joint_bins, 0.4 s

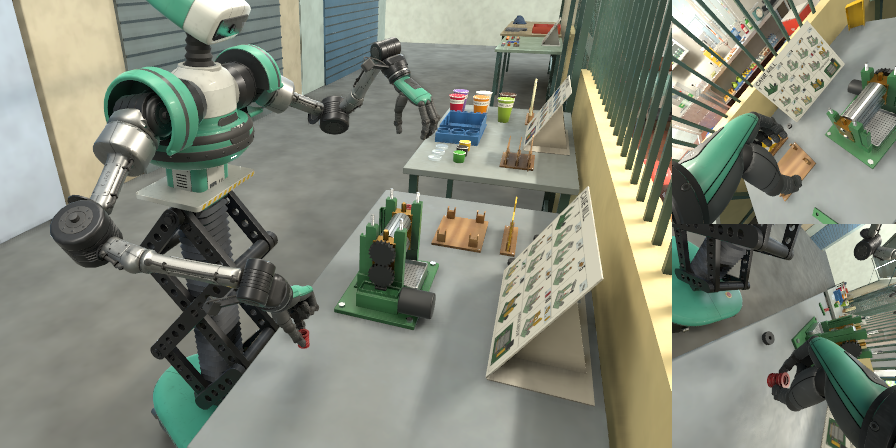R joints 13 60 -15 90 102 -77 -115, 427 -340 69, 35 11 -93, -33 95 -1, 9, tips 15 29 124, 15 62 126, 6 44 64, -10 41 57, -21 41 52. L joints 50 42 -18 113 57 -99 16, 499 219 335, 0 -1 -100, -94 34 0, 62, tips 15 -8 124, 21 -85 126, 4 -86 125, -13 -86 121, -27 -88 109. Torso joints 316. Base. Camera 777 -1057 706, -32 84 -44, 93 36 -1

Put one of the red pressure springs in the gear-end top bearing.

168 113 112 152 107 125 189 0 128 128 128 128 128 128 128 129 128 128 129 127 128 128 128 128 128 128 128 128 128 128 165 128 128 128 128 128 128 128 128 128 128 128 128 128 128 128 128 128 128 128
